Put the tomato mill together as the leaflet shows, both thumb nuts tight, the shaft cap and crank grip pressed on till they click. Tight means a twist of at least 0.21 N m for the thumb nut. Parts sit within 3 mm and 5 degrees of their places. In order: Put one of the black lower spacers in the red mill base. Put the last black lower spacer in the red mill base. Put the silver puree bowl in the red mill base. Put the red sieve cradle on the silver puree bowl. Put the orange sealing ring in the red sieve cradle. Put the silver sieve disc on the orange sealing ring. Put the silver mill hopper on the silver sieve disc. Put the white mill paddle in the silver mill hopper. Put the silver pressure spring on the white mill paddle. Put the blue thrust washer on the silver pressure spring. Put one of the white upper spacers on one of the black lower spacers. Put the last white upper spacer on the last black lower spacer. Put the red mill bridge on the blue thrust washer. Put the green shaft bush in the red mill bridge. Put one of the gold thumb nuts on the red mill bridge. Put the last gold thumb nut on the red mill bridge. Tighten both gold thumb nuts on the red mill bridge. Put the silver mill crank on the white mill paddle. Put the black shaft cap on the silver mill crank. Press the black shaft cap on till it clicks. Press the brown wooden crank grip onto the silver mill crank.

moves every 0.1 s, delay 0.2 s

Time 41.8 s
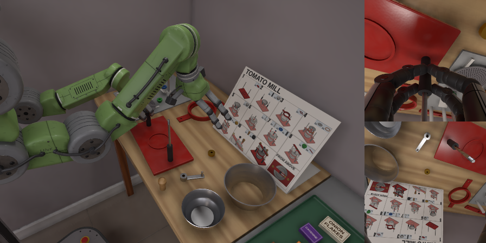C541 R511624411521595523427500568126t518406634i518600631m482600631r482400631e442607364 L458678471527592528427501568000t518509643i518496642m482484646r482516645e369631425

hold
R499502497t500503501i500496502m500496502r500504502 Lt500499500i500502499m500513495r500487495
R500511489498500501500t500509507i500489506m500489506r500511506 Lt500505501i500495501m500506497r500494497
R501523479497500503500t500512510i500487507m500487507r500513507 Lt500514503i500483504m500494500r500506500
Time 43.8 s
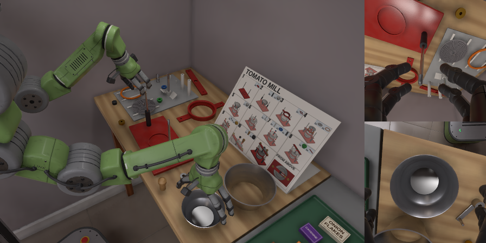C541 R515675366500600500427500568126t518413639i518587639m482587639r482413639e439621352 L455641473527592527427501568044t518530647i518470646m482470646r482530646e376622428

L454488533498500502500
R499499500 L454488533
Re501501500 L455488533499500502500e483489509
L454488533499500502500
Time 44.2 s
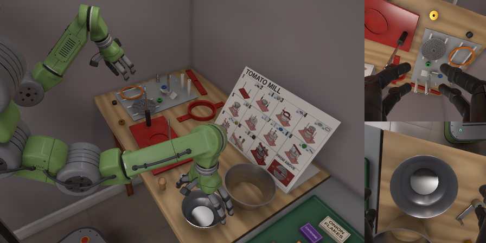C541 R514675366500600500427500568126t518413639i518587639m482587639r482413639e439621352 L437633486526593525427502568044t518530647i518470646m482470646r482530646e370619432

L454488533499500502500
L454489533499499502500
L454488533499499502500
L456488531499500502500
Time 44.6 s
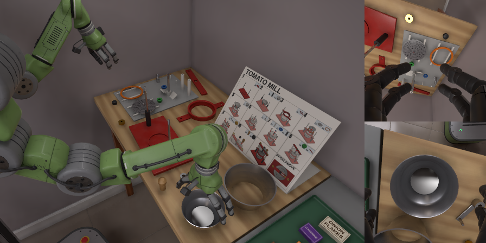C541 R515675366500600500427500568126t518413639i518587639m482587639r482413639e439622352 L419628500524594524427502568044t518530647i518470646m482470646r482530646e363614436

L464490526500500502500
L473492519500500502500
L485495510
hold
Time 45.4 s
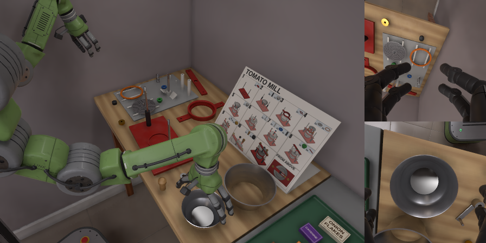C541 R515675366500600500427500568126t518413639i518587639m482587639r482413639e439622352 L400623514522595522427500568044t518530647i518470646m482470646r482530646e358608443

L499501499
hold
hold
R499501499
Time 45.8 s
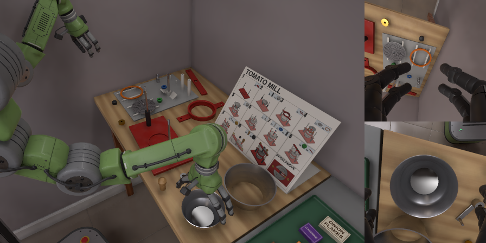C541 R515675366500600500427500568126t518413639i518587639m482587639r482413639e439622352 L400623513521595522427500568044t518530647i518470646m482470646r482530646e358608443

R499510498
R500520497
R500523497
R499521498500500500500
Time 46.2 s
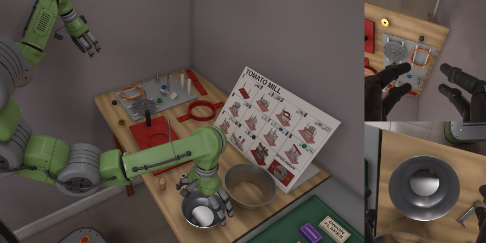C541 R514678366500600500427500568126t518413639i518587639m482587639r482413639e439622352 L400623513521595522427500568044t518530647i518470646m482470646r482530646e358608443

R499515499
R499509500
hold
hold
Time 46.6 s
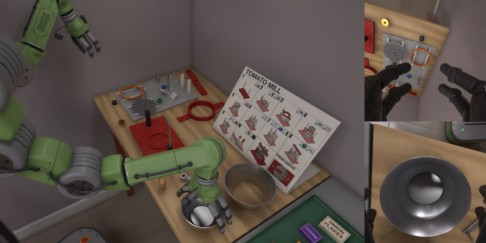C541 R515686365500600500427500568126t518413639i518587639m482587639r482413639e439625352 L400623513521595522427500568044t518530647i518470646m482470646r482530646e358608443

hold
hold
Rt500507505i500493505m500493505r500507505
Rt500513508i500487508m500487508r500513508
Rt500513507i500486507m500486507r500514507
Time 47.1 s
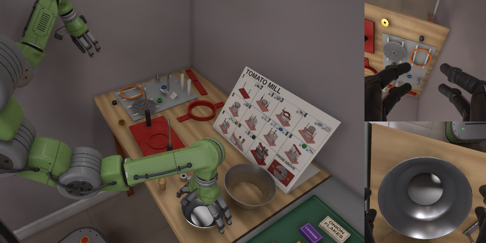C541 R515687365500600500427500568126t518414639i518587639m482587639r482413639e439625352 L400623513521595522427500568044t518530647i518470646m482470646r482530646e358608443

Rt500510504i500485504m500485504r500515504
Rt500506501i500487501m500487501r500513501
Rt500504500i500501500m500501500r500500501
Rt500496498i500495502m500495502r500507503
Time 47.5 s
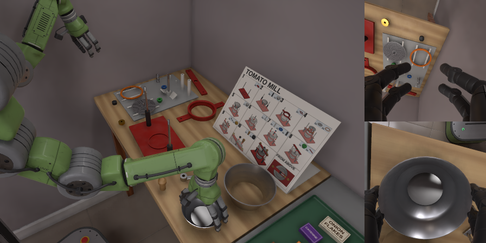C541 R515687365500600500427500568126t518428647i518571646m482571646r482428646e439625352 L400623513521595522427500568044t518530647i518470646m482470646r482530646e358608443

Rt500503501i500483505m500483505r500519505
Rt500511503i500469505m500469505r500531505
Rt500514504i500470505m500470505r500533505
hold
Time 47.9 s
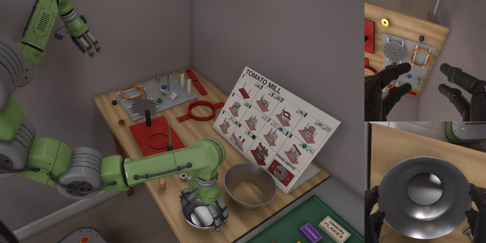C541 R515687365500600500427500568124t518428646i518568647m482568647r482429646e439625352 L400623513521595522427500568044t518530647i518470646m482470646r482530646e358608443

Rm500473504
Ri500473504
Rm500474504
hold
R499492500
R500477501
R502462503
R503451506e505493502 Le499495497
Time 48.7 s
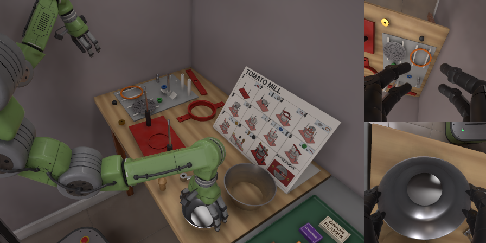C541 R515686365500600500427500568122t519429646i518567647m482567647r482429646e439625352 L400623513521595522427500568044t518530647i518470646m482470646r482530646e358608443

R507454515500499501500
R515466528500498501500
R521480540500497501500
R522490547500496500500
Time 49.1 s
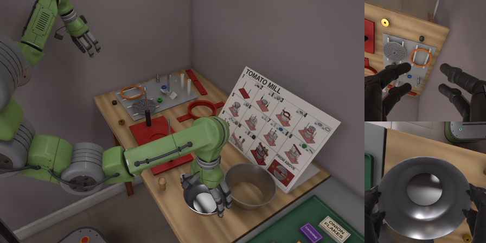C541 R516668369501600500427500568122t519429646i518567647m482567647r482429646e442621353 L400623513521595522427500568044t518530647i518470646m482470646r482530646e357607442

R520495549500496500500
R517496550500497500500
R512496552501497499500 L498499499
R507496553501497499500
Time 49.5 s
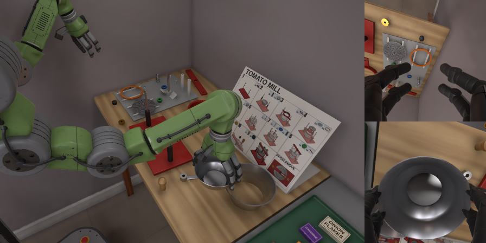C541 R526663387499600499423500564122t519429646i518567647m482567647r482429646e455616362 L400624514521595522427500568044t518530647i518470646m482470646r482530646e357607442

R501496554501496499500
R494495554501496499500
R484496551501497499500
R476496548501497499500
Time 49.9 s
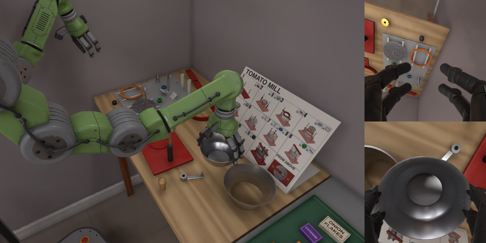C541 R530662410499600499420500560122t519429646i518567647m482567647r482429646e463610374 L400623513521595523427500568044t518530647i518470646m482470646r482530646e357607442

R468497543501496500500
R461496538501496500500i500474504r500534505
R455497531501497500500
R452496525501497500500
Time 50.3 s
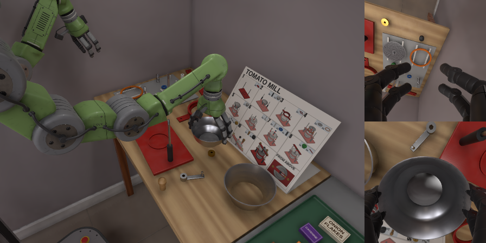C541 R521661431500600499417500556122t519429646i518567647m482567647r482429646e461608383 L400623514521595522427500568044t518530647i518470646m482470646r482530646e357607442

R449497520501497500500
R448498517500497500500
R449504513500496501500
R452513509500497501500
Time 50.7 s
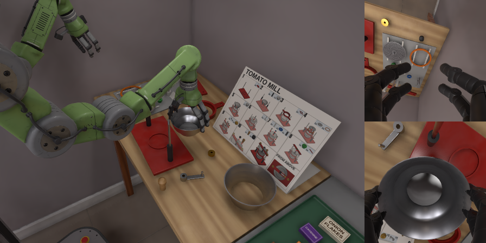C541 R501660443500600500415500552122t519429646i518567647m482567647r482429646e450612386 L400623514521595522427500568044t518530647i518470646m482470646r482530646e357607442

R457519506500497501500
R466520504
R477516502
R486509500500499501500
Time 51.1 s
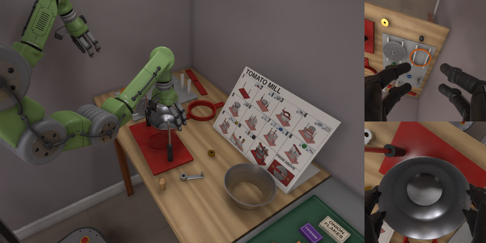C541 R480665448500600500412500548122t519429646i518567647m482567647r482429646e439618384 L400623514521595522427500568044t518530647i518470646m482470646r482530646e357607442

R493504499
hold
R499499499
hold
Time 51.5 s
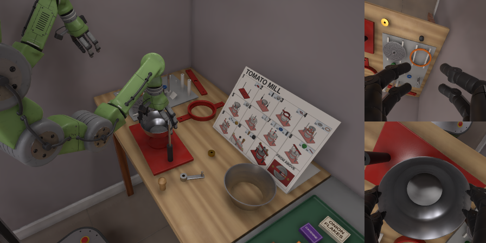C541 R473670448499600499412500547122t519429646i518567647m482567647r482429646e436620383 L400623514521595522427500568044t518530647i518470646m482470646r482530646e357607442

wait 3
R500498498t499512503i501474504m501474504r501535505
hold
R500499498
hold
hold
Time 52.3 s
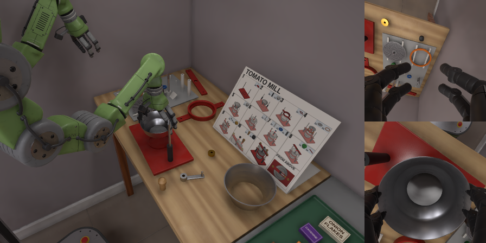C541 R473670448499600499412500547122t518429646i518567647m482567647r482429646e436620382 L400623514521595522427500568044t518530647i518470646m482470646r482530646e357607442

R500509499500500499500
R499519499
R499524499
R499521500
R499513499
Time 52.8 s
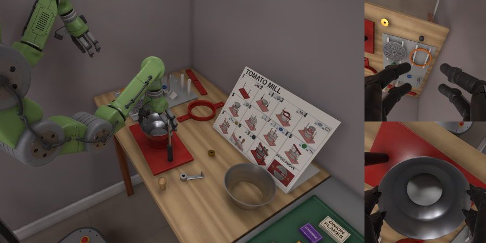C541 R473674448500600499412500547122t518429646i518567647m482567647r482429646e435622382 L400623514521595522427500568044t518530647i518470646m482470646r482530646e357607442

R499505499
R500502499
R500503499
R500503498
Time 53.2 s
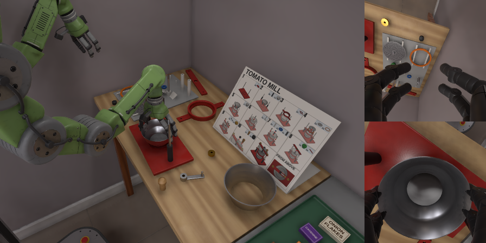C541 R473681448500600499412500547122t518429646i518567647m482567647r482429646e435624382 L400624514521595522427500568044t518530647i518470646m482470646r482530646e357607442

R499503498
hold
hold
R500499499i501474504m501475504r501536505
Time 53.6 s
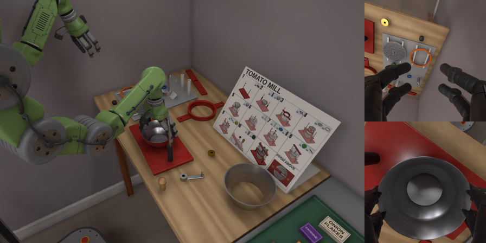C541 R473683448500600499412500547122t518429646i518567647m482567647r482429646e435624382 L400623514521595522427500568044t518530647i518470646m482470646r482530646e357607442

hold
Lt500501500i500499500
Lt500511502i500489502m500489502r500511502
Lt500537500i500464500m500464500r500535500
Lt500553491i500445492m500445492r500558491
Lt500555479i500446483m500446483r500557482
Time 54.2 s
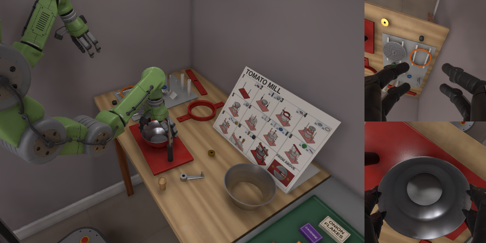C541 R473683448500600499412500547122t518429646i518567647m482567647r482429646e435624382 L400623514521595522427500568057t518537648i518464648m482464648r482536648e357607442

Lt500535482i500461481m500460481r500539481
Lt500517489m500479487
hold
Lt500505495
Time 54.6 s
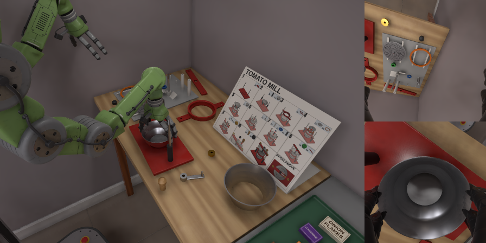C541 R473683448500600499412500547122t518429646i518567647m482567647r482429646e435624382 L400623514521595522427500568126t518593634i518403633m482402632r482598632e357607442

Lt500501498
hold
Rt500506502i500486503m500486503r500520505 Lt500495504i500506504m500505504r500494504
Rt500501500i500499501m500499501r500502501 L500498498t500489508i500511507m500512507r500488507
Rt500499500i500501500m500501500r500499500 Lt500499501i500503502m500502502r500497502
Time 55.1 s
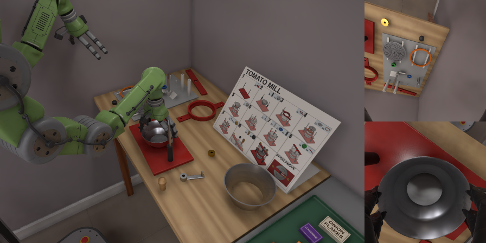C541 R473683448500600499412500547122t518429646i518567647m482567647r482429646e435624382 L400623514521595522427500568126t518601628i518399629m482398629r482601629e357607442

Rt500498500r500499500 Lt500497502i500501500m500498498r500499500
Ri500500501m500500501r500499501 L504502496500502500500t500496503i500504502m500502500r500496502
Rt500498500i500501501m500501501r500499501 L516509489499507502500i500505503m500503501r500495503
Rt500493498i500508498m500508498r500494498 L527515482498513503500m500505502
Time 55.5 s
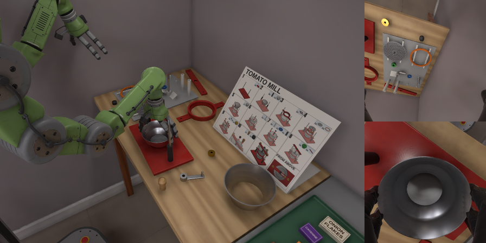C541 R473683448500600499412500547126t519426646i518570647m482570647r482426645e435624382 L400623513522595522427500569126t518595632i518405633m482402632r482595633e357607442

Rt500488493i500516492m500516492r500488493 L535519477497517503500i500502501r500498502
Rt500485490i500518489m500518489r500484488 L539521475497518503500t500495503i500508504m500508505r500492505
R500500499r500489492 L540521474497519504500t500501500i500502501m500501501r500499501
R500493499t500496496i500506495r500495496 L540521474498519504500t500501500i500499500m500501501r500501499
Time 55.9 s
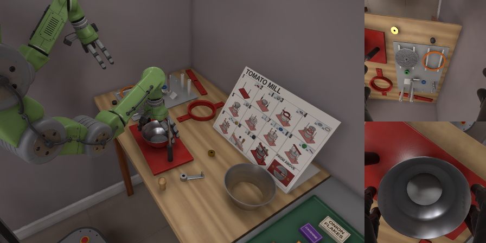C541 R473682448500600499412500547126t519416641i518581643m482581643r482417642e435624382 L412630506521597515442500582126t518590636i518410636m482408635r482590636e361608441

R500478498 L540520474498519504500i500496498
R503463494501500500500 L540521474498519504500
R508454490502502499500 L539521473499519504500
R512450486502503498500 L539520473499519504500
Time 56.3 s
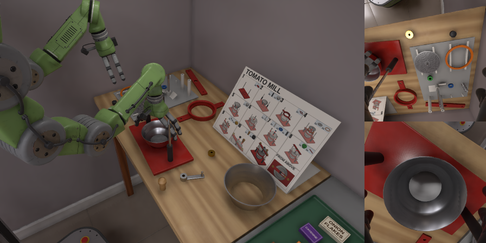C541 R474677448500600500412500547126t519409635i518590636m482591636r482410636e435623382 L430640495517598506467500594126t518590637i518411637m482410636r482589637e368609441

R513449484502503498500 L540520474499519504500
R516452481503503499500 L540521474500519504500
R522458476504504498500 L540521474500519504500
R527463471505506497500 L540521474501518504500
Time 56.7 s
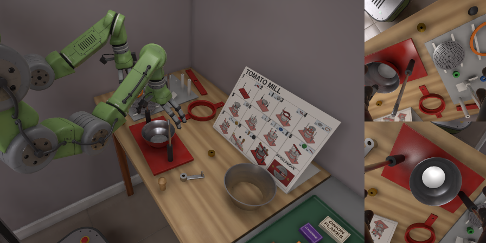C541 R479656443503600504414501550126t519410635i518590636m482591636r482410636e436619379 L447649484510600500495500600126t518590637i518410636m482410636r482590636e378608441

R529467468506507496500 L540521474501518503500
R530469466506507496500 L536520476501517503500
R531470465506507495500 L529517481501514502500
R531471465505506495500 L520511487501510501500
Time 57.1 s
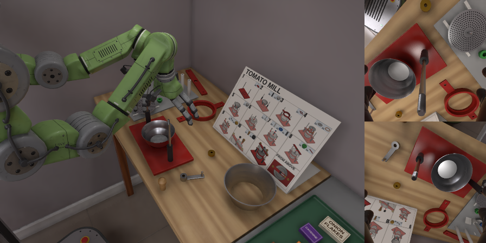C541 R491641431509599513418500558126t519410635i518590636m482591636r482410636e438614373 L464659473502600499522501598126t518590637i518410636m482410636r482590636e392606440

R529471466505506495500 L508504494
R526473470505506495500 L501500499
R521478476504505496500
R514485484502504497500
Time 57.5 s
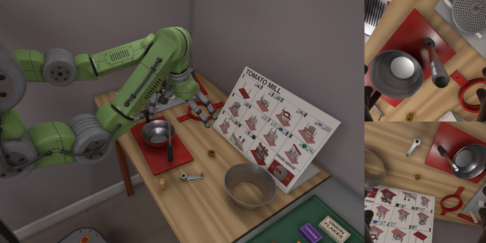C541 R505628416517596521424500565126t519410635i518590636m482591636r482410636e441612367 L471663469499600499534501594126t518590637i518410636m482410636r482590636e400603439

R506492492501502498500
hold
L498499500
hold
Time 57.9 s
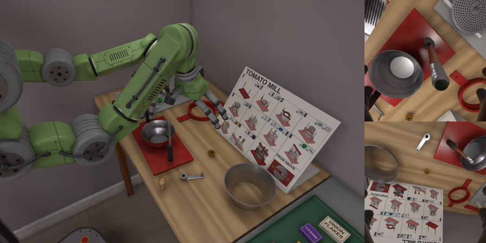C541 R510623411521595523427500568126t519410635i518590636m482591636r482410636e444610364 L471663469500600500533500594126t518590637i518410636m482410636r482590636e400603439

hold
hold
R497499500 L498499500
R497499501 L498499501
hold
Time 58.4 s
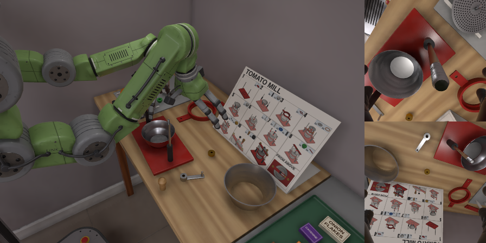C541 R510623411521595523427500568126t519410635i518590636m482591636r482410636e444610364 L471663469500600500533500594126t518590637i518410636m482410636r482590636e399603439

L498499500
hold
hold
B503498500
B510495500
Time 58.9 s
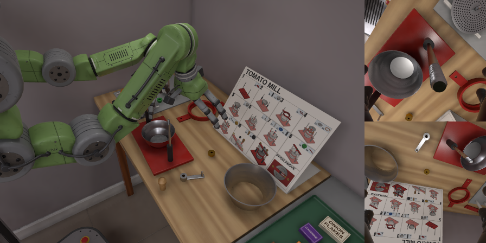C541 R510623411521595523427500568126t519410635i518590636m482591636r482410636e443610365 L471663469500600500533500594126t518590637i518410636m482410636r482590636e399603439

B518490500
B527486500
B534482500
B541478500
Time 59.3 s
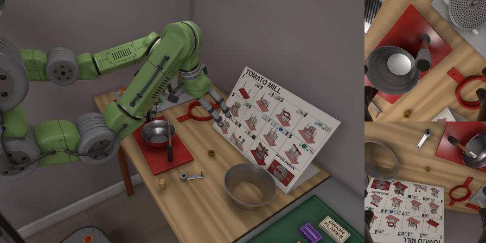C541 R514623413522595523427500568126t519410635i518590636m482591636r482410636e448610366 L475663471501600500533500594126t518590637i518410636m482410636r482590636e404603440

B545475500
B549474500
B550474500
B551473500
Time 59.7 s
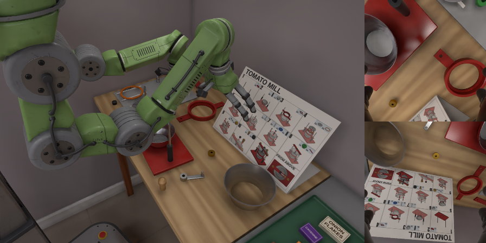C541 R535624420521595523427500568126t519410635i518590636m482591636r482410636e466610372 L496663478500600499533500594126t518590637i518410636m482410636r482590636e422603446

B550473500
B548474500
B544477500
B539480500
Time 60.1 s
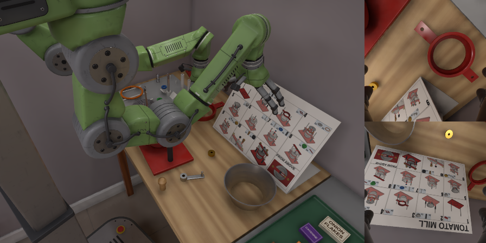C541 R558623428521595523427500568126t519410635i518590636m482591636r482410636e488610380 L519663485500600500533500594126t518590637i518410636m482410636r482590636e444603454

B532483500
B525486500
B517491500
B508496500
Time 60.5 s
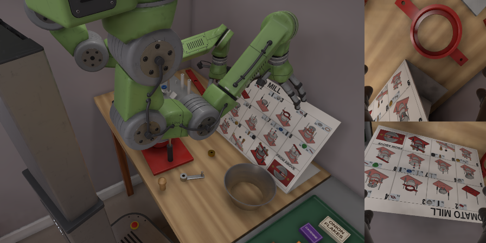C541 R575624434521595523427500568126t519410635i518590636m482591636r482410636e506610386 L536664491500600499533501594126t518590637i518410636m482410636r482590636e462603460

hold
hold
L489508504
L483519510
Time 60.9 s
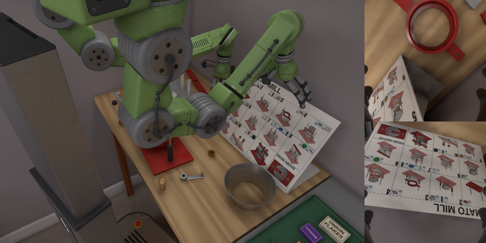C541 R578623434521595523427500568126t519410635i518590636m482591636r482410636e511610388 L539663492500600500533500594126t518590637i518410636m482410636r482590636e467603462

L477529515
L474532517
L472531516
L473527514
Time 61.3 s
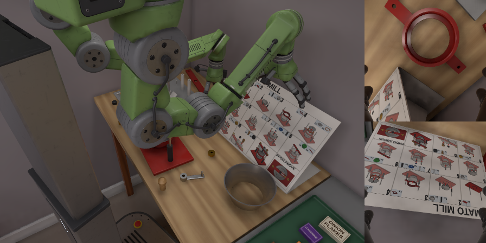C541 R578623434521595523427500568126t519410635i518590636m482591636r482410636e511610388 L531672497500600499533501594126t518590637i518410636m482410636r482590636e463608463

L478521510501500500500
L485514507
L492507503
L497502501
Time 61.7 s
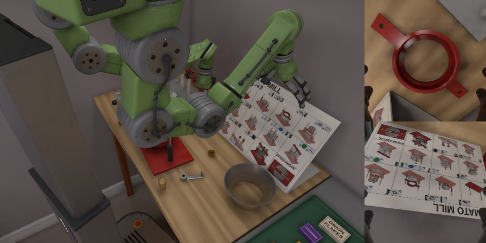C541 R577623434521595523427500568126t519410635i518590636m482591636r482410636e511610388 L522683502500600500533500594126t518590637i518410636m482410636r482590636e455614463

hold
hold
hold
hold
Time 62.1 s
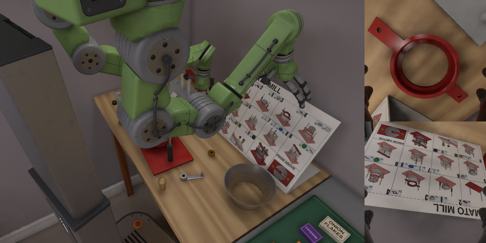C541 R578623435521595523427500568126t519410635i518590636m482591636r482410636e511610388 L521684503500600500533500594126t518590637i518410636m482410636r482590636e454615463

hold
L500499500
hold
hold
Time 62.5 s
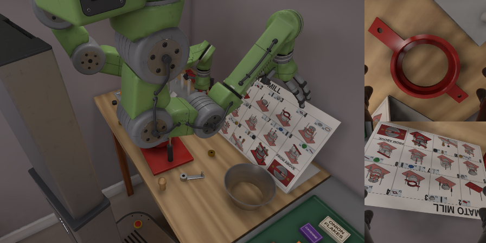C541 R577623434521595523427500568126t519410635i518590636m482591636r482410636e511610388 L520684503500600500533500594126t518590637i518410636m482410636r482590636e454615463

hold
hold
Rt500505504i500495504m500494505r500506505 L499509499500501499500
Rt500510507i500490507m500488508r500512508 L499519498
